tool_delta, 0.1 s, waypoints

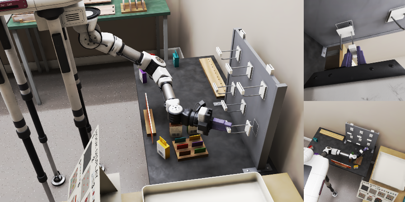R 264 866 907, 91 0 -40, 0 -100 0, 15. Base. Camera 1769, -3 62 78, 100 5 0

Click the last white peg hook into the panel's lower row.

R502500501500499500485 B500500500
